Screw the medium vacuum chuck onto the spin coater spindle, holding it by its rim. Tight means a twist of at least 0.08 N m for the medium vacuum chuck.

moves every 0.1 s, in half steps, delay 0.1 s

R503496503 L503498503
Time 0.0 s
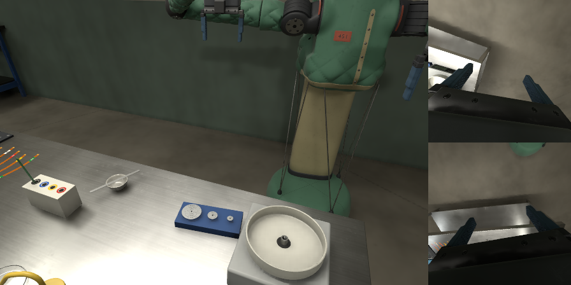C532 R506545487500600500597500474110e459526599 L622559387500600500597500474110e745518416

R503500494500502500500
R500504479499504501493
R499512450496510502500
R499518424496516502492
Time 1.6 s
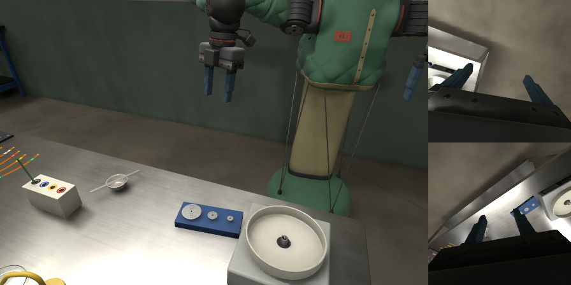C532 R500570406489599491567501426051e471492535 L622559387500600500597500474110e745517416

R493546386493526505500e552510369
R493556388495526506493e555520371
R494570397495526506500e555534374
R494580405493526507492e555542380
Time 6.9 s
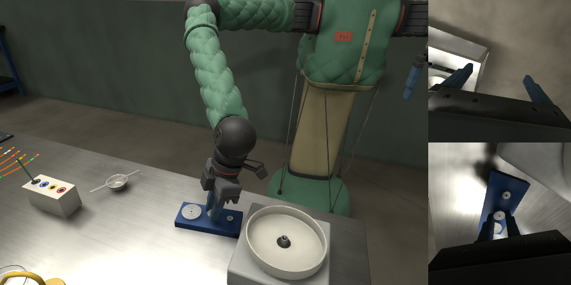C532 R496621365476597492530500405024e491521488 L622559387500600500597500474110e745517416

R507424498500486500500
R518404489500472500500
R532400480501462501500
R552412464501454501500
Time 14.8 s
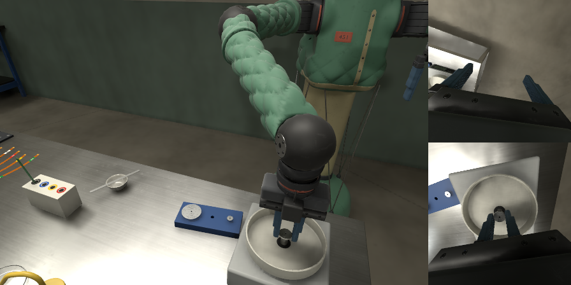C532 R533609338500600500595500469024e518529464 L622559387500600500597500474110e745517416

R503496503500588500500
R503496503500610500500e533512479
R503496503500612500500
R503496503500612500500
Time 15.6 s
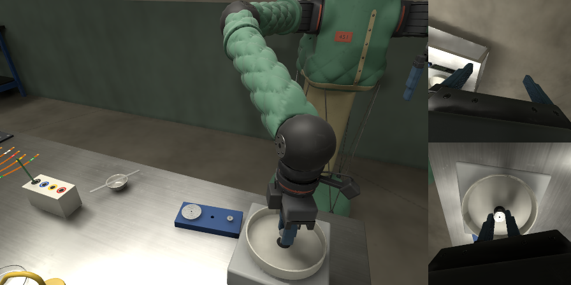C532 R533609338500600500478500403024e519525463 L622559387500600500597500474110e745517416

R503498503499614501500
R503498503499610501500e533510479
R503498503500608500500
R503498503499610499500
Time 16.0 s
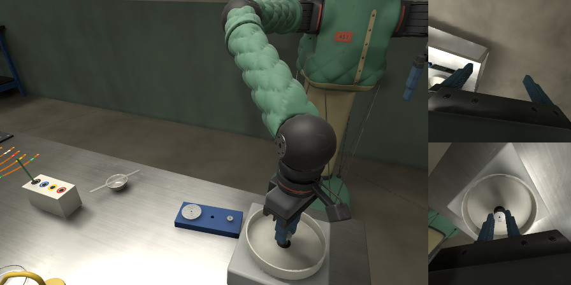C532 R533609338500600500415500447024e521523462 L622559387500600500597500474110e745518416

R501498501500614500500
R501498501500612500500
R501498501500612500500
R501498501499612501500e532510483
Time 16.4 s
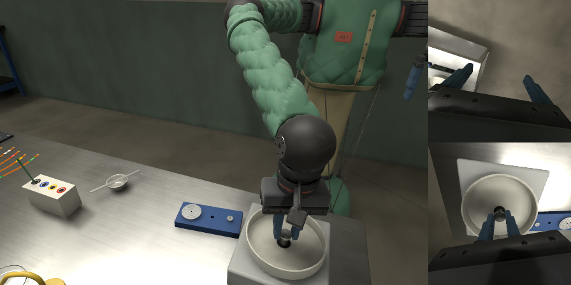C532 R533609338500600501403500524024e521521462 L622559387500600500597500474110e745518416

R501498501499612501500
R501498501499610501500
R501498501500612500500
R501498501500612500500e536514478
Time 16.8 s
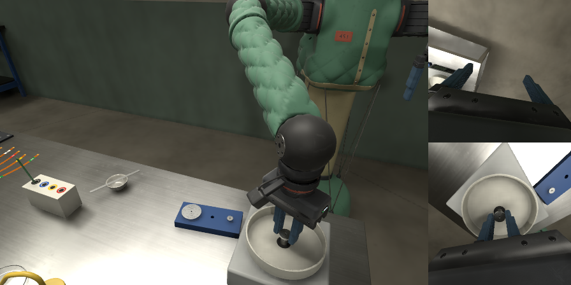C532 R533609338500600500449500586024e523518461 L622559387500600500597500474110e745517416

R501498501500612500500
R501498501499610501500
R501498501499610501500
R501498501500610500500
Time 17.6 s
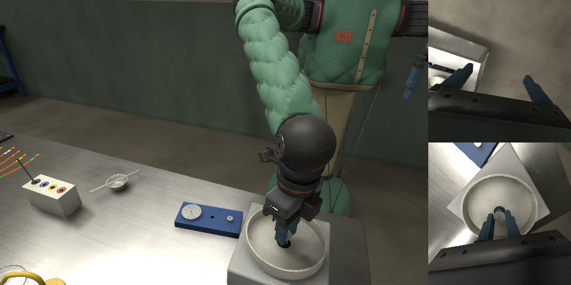C532 R533609338500600500586500551024e528512460 L622559387500600500597500474110e745517416

hold
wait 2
R502496504500500500500
hold
hold
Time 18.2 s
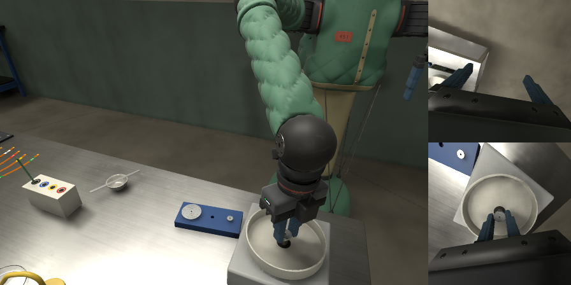C532 R533609338500600500592500540024e528511460 L622559387500600500597500474110e745517416

hold
R502496504500500500500
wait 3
R502496504500498500512
R503498503500488500500e511552485
R503498503500450500500e492576490
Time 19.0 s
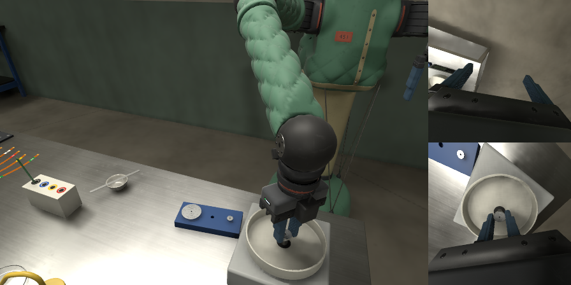C532 R533609338500600500591500540036e528512460 L622559387500600500597500474110e745517416

R497498503500410500500
R494498503500390500500
R500496503500386500500
R500498506500386500500
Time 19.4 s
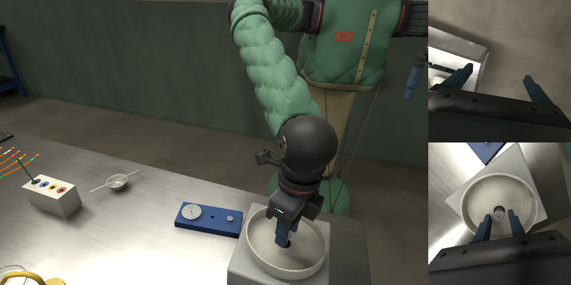C532 R533609338500600500542500591036e523518461 L622559387500600500597500474110e745517416

R502496504500384500500
R500496503500388500500
R500496503500388500500
R500498503500386500500
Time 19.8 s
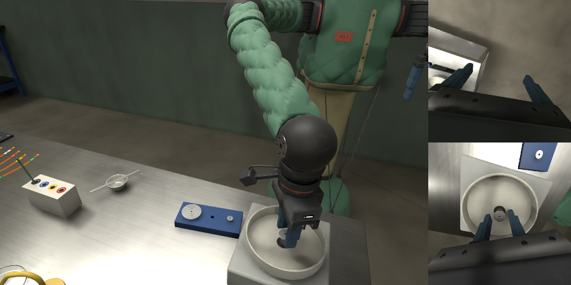C532 R533609338500600500462500593036e521522462 L622559387500600500597500474110e745517416

R500496503499384499500
R500496503500386500500
R500496503500384500500e526534480
R503498503500384500500
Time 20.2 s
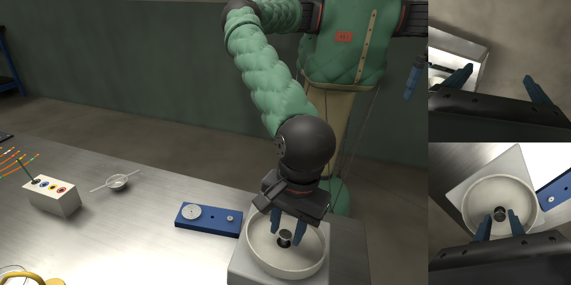C532 R533609338500600500410500544036e520525463 L622559387500600500597500474110e745517416

R500496503499386499500
R502496504500384500500
R500496503499386501500
R501496501500386500500e529528480
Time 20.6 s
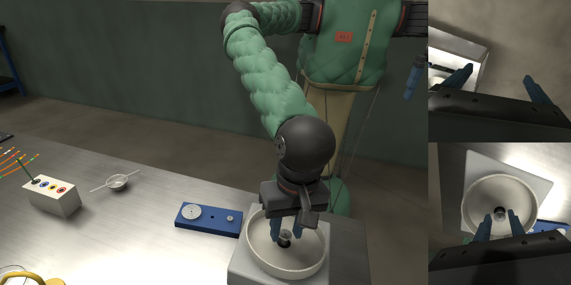C532 R533609338500600500411500455036e519527463 L622559387500600500597500474110e745517416

R500496503500386500500
R502496504500384500500
R500500506500388500500
R499496501500384500500
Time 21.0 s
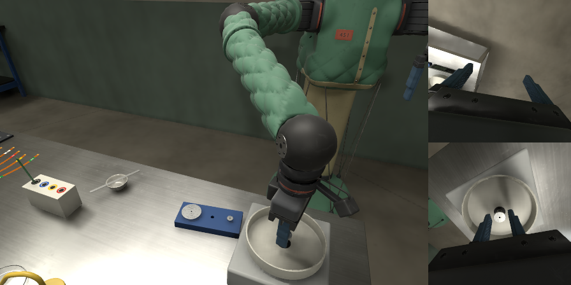C532 R533609338500600500471500404036e518528463 L622559387500600500597500474110e745517416

R500496503500386500500
R502496504500386500500
R500496503500384500500
R500496503500386500500
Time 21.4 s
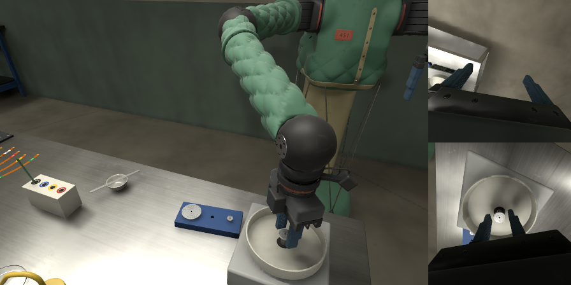C532 R533609338500600500541500409036e517531464 L622559387500600500597500474110e745517416

R500496503500386500500
R500496503500384500500e532520480
R501496501500390500493
R501494501500430500500
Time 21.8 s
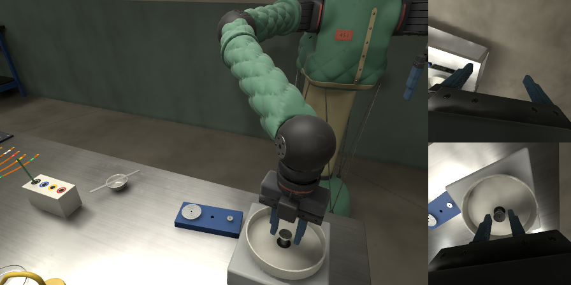C532 R533609338500600500597500476036e517532464 L622559387500600500597500474110e745518416

R502494504500470500500
R500498506500494500493
hold
R503498503500500500493
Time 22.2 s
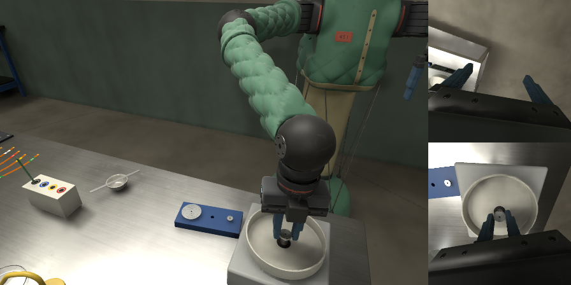C532 R533609338500600500599500489025e517532464 L622559387500600500597500474110e745517416

hold
hold
hold
R503498503500546500500
R503498503500592500500
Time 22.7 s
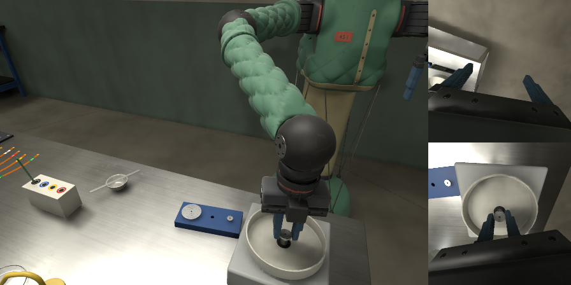C532 R533609338500600500598500479024e517532464 L622559387500600500597500474110e745517416

R503498503500614500500
R503498503500616500500
R503498503500614500500
R503498503500614500500e533510479
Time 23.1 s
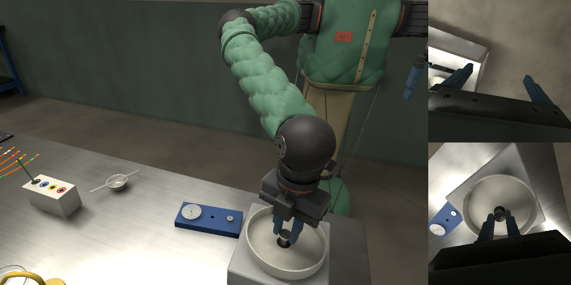C532 R533609338500600500560500420024e517531464 L622559387500600500597500474110e745517416

R503498503500614500500
R503498503500618500500
R503498503500618500500
R503498503500614500500
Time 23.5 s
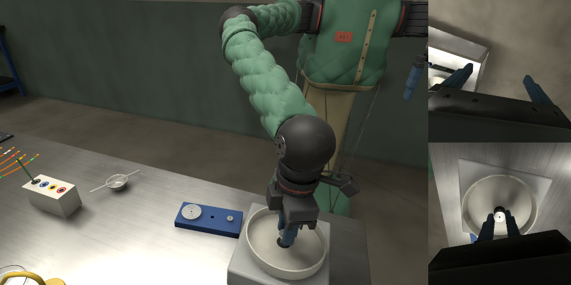C532 R533609338500600500472500404024e518529463 L622559387500600500597500474110e745518416

R503498503500614500500e533510479
R503498503500616500500
R503498503500618500500
R503498503500614500500
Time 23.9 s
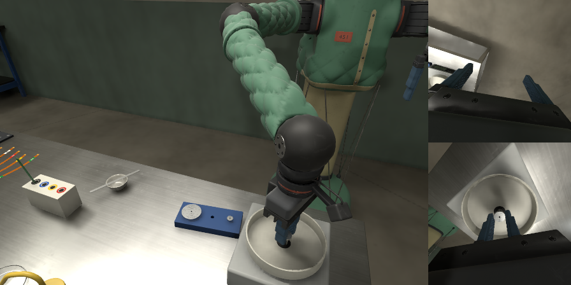C532 R533609338500600500415500447024e519527463 L622559387500600500597500474110e745518416

R503498503500614500500
R501498501500616500500
R501498501500616500500e536510476
R501498501500618500500
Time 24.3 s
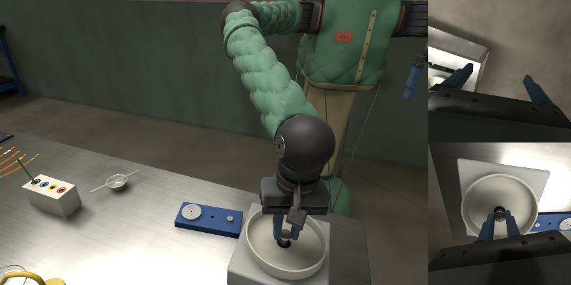C532 R533609338500600500403500524024e520525463 L622559387500600500597500474110e745517416

R501498501499616501500
R501498501499614501500
R501498501500616500500
R501498501500616500500
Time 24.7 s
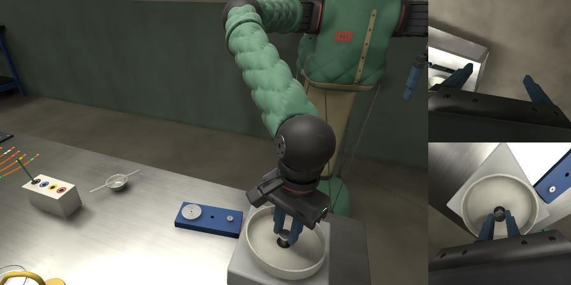C532 R533609338500600500452500588024e521522462 L622559387500600500597500474110e745517416

R501498501500616500500
R501498501500616500500
R501498501500616500500e536512478
R503498503500616500500
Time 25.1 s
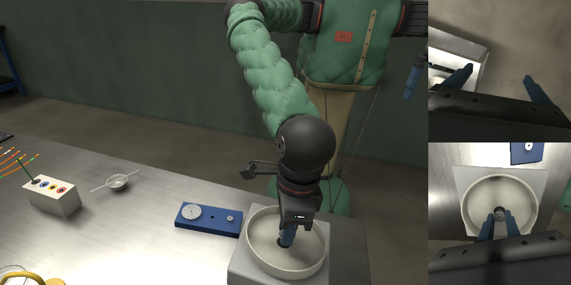C532 R533609338500600500542500591024e522520462 L622559387500600500597500474110e745517416

R503498503500614500500
R503498503500606500500
R503498503500570500500
hold
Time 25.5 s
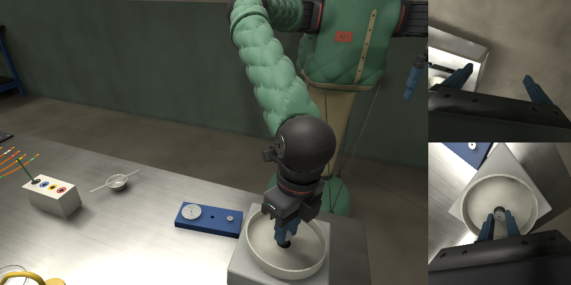C532 R533609338500600500589500545024e524517461 L622559387500600500597500474110e745517416

R503498503500504500500
hold
R502496504
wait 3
R502496504500500500500
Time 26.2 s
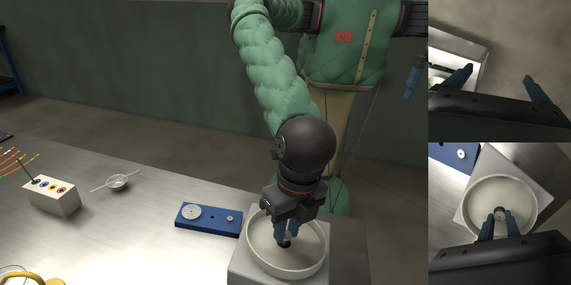C532 R533609338500600500591500540024e524517461 L622559387500600500597500474110e745517416

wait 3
R502496504500498500512
hold
R503498503500490500500
R503498503500452500500
R500498503500410500500
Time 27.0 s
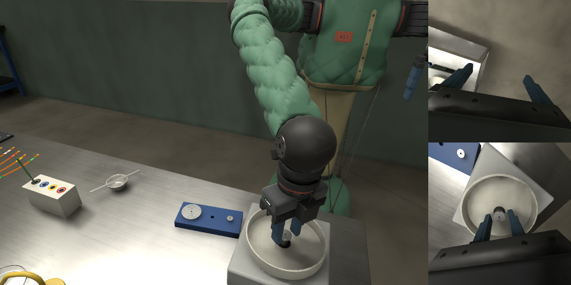C532 R534609338500600500589500546036e524517461 L622559387500600500597500474110e745517416

R497498503500388500500
R497498503500386500500
R500496503500386500500
R502496504500384500500
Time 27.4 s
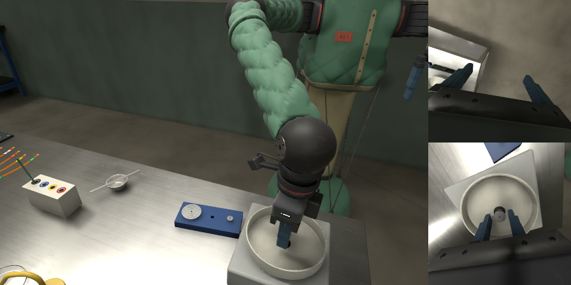C532 R533609338500600500522500598036e522521462 L622559387500600500597500474110e745517416

R502496504500384500500
R500496503499384499500e520536483
R500496503499384499500
R500496503499384501500
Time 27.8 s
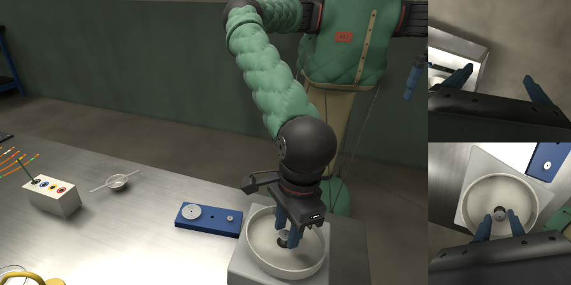C532 R533609338500600500452500588036e520523462 L622559387500600500597500474110e745517416

R500496503499384501500
R500496503500386500500
R500498503500386500500
R503498503500386500500
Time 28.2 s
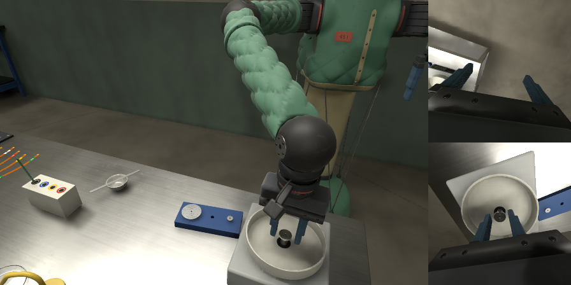C532 R533609338500600500401500514036e519526463 L622559387500600500597500474110e745517416

R503496503500384500500e527528482
R500496503500386500500
R500494503500386500500
R500496503500386500500
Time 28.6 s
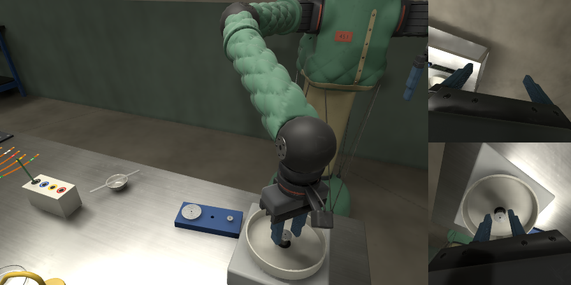C532 R533609338500600500423500436036e519528463 L622559387500600500597500474110e745517416

R500498503500386500500
R500498503500386500500
R500496503500384500500
R502496504500386500500e527524482
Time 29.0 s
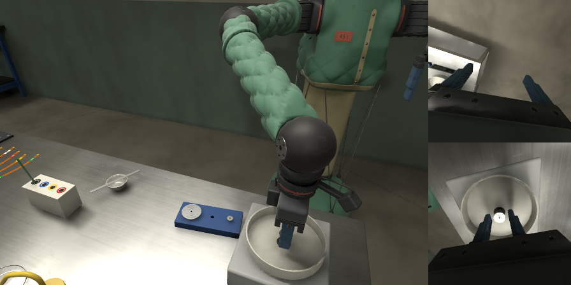C532 R533609338500600500494500400036e518530463 L622559387500600500597500474110e745517416

R502496504500382500500
R500496503500386500500
R500496503500384500500
R499498504500386500500
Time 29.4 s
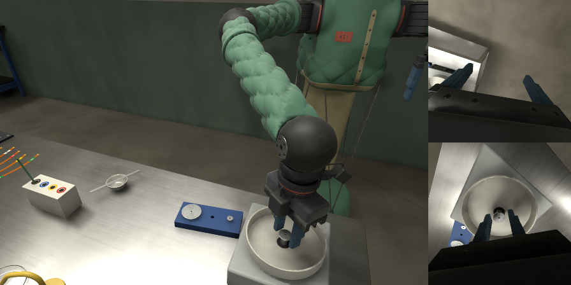C532 R533609338500600500562500421036e517531464 L622559387500600500597500474110e745517416

R500496503500384500500
R500496503500392500493
R503496503500428500500
R502496504500470500493
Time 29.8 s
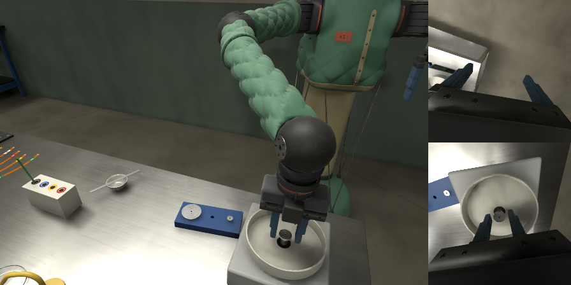C532 R533609338500600500599500487029e517533464 L622559387500600500597500474110e745517416

R500496503
R503496503500498500493
hold
hold
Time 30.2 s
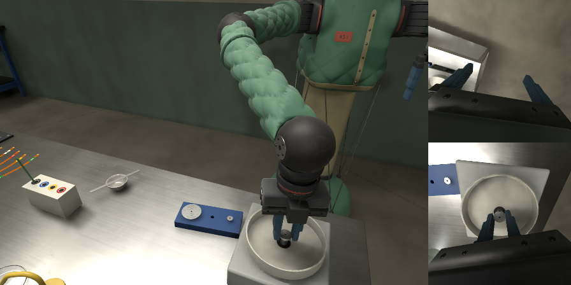C532 R533609338500600500600500494024e517533464 L622559387500600500597500474110e745517416

hold
hold
R501496501500546500500e532510480 Le490510496
R501496501500594500500
R503496503500616500500
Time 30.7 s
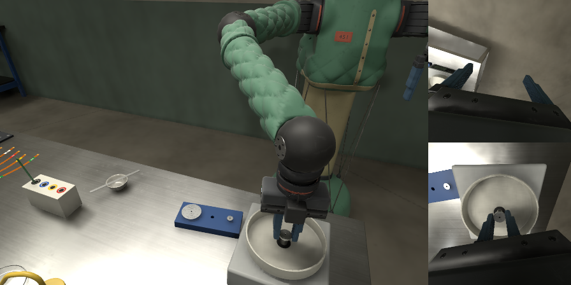C532 R533609338500600500589500454024e517532464 L622559387500600500597500474110e745517416

R503496503499618501500
R503496503499616501500
R503496503500618500500
R503496503499618499500e531510477
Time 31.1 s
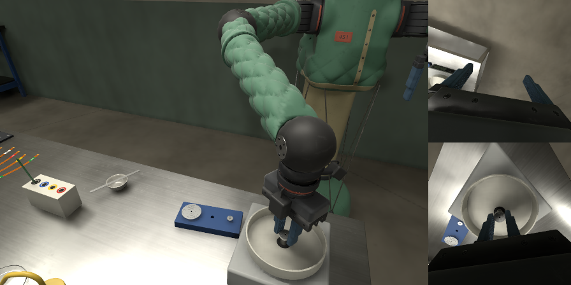C532 R533609338500600500526500403024e518531463 L622559387500600500597500474110e745517416

R503496503499614499500
R503496503500616500500
R503496503500616500500
R503496503500616500500
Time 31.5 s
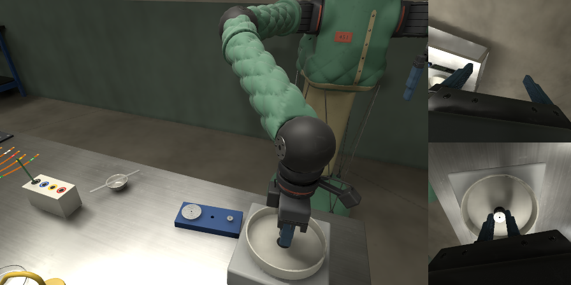C532 R533609338500600500447500415024e518529463 L622559387500600500597500474110e745518416

R503496503500618500500
R503496503500616500500e533512479
R503496503500618500500
R503496503499614501500
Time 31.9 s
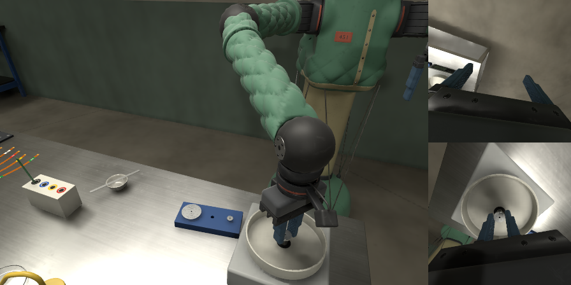C532 R533609338500600500404500471024e519527463 L622559387500600500597500474110e745517416

R501496501499618501500
R501496501500618500500e534510480
R503496503500614500500
R503496503500614500500
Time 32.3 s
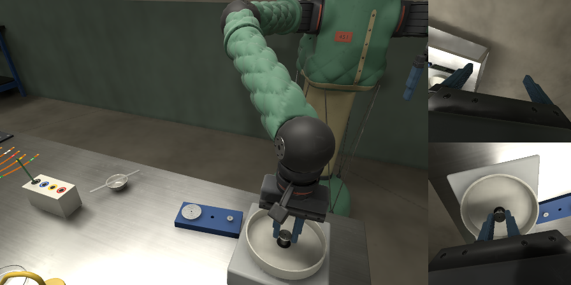C532 R533610338500600500415500552024e520524463 L622559387500600500597500474110e745517416

R503496503500616500500
R501496501500618500500
R501496501500618500500
R503496503500616500500
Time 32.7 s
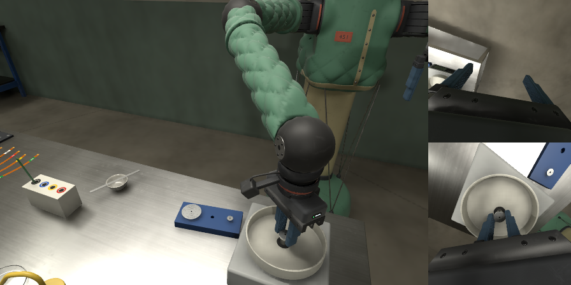C532 R533610338500600500480500598024e521523462 L622559387500600500597500474110e745517416

R503496503500616500500e534512477
R503496503500616500500
R503496503500618500500
R503496503500616500500
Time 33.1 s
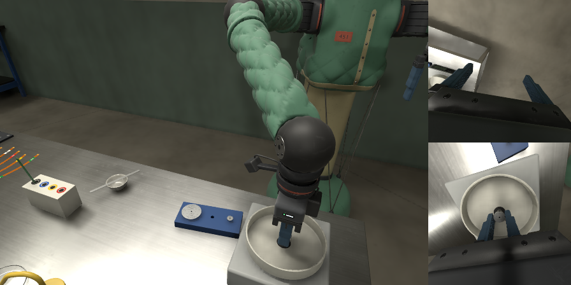C532 R533610338500600500567500574024e522520462 L622559387500600500597500474110e745517416

R503496503500610500500
R503496503500570500500
R503496503500526500500
R503496503500504500500
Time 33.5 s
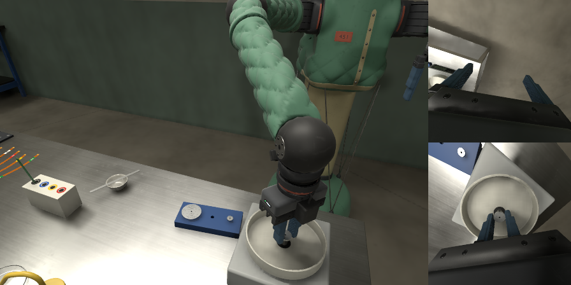C532 R533610338500600500591500541024e523518461 L622559387500600500597500474110e745517416

hold
R502496504
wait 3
R503496503500498500512
R503496503500488500500
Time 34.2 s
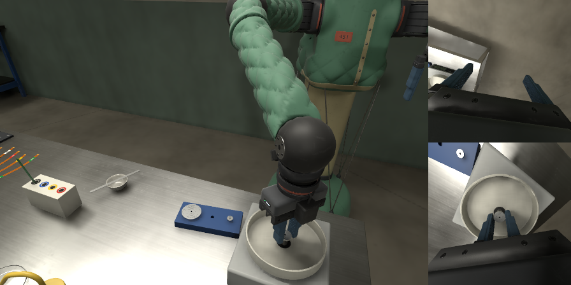C532 R533610338500600500591500541024e523518461 L622559387500600500597500474110e745517416

R503496503500450500500
R501496501500410500500
R499498501500388500500
R499498504500384500500
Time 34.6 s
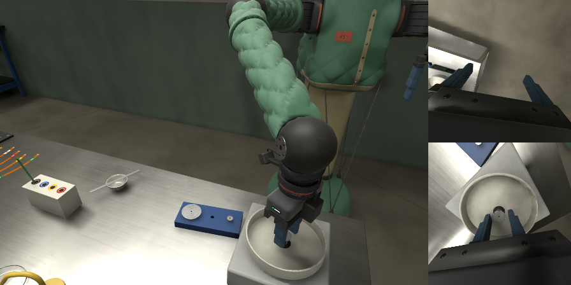C532 R533609338500600500559500581036e522520461 L622559387500600500597500474110e745517416

R500498506500384500500
R502496504499386499500 L500496503
R500496503499382499500
R497496503499384501500e522530485
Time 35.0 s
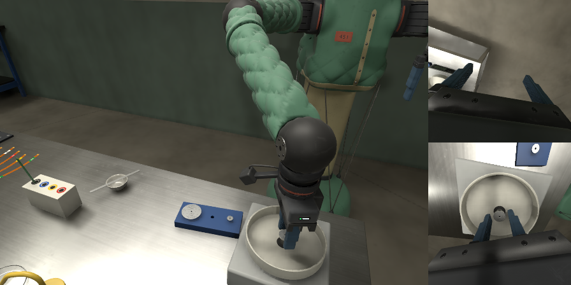C532 R533610338501600500481500598036e520524462 L622559387500600500597500474110e745517416

R500496503499384501500
R503496503500386500500
R500498503500384500500
R500498503500382500500
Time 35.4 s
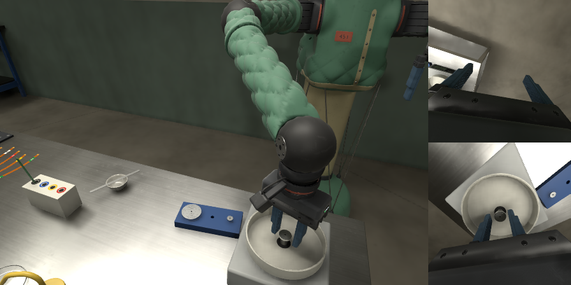C532 R533610338500600500414500552036e519526463 L622559387500600500597500474110e745517416

R500496503500384500500
R500494503500386500500
R502496504500386500500
R502496504500384500500e526528483
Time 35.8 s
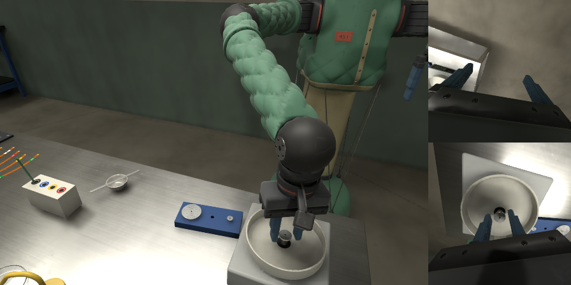C532 R533609338500600500404500472036e518528463 L622559387500600500597500474110e745517416

R502498504500384500500
R500496503499384499500
R500498503499386499500
R499496501499386501500
